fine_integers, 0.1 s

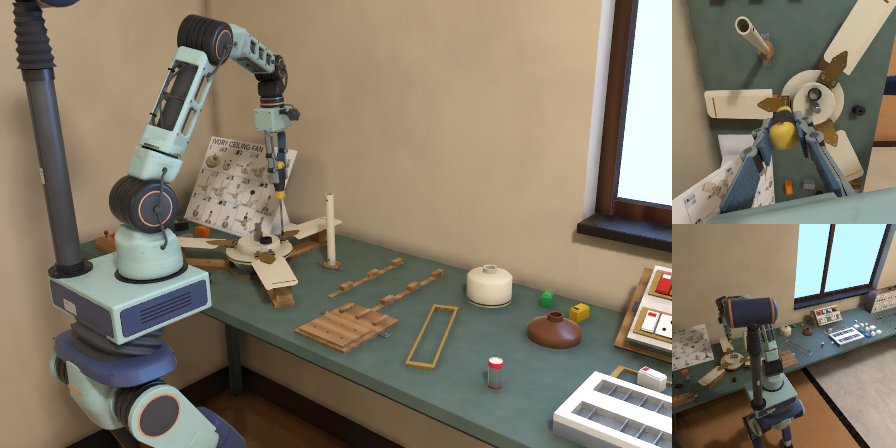R 530 143 256, 2 -2 -100, -97 -24 -2, 31. Base. Camera -651 -1167 689, 69 65 -31, 67 -74 -3
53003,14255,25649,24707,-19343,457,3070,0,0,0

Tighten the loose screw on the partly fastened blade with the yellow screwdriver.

53083,14237,25653,19429,-24598,554,2177,-1,0,0
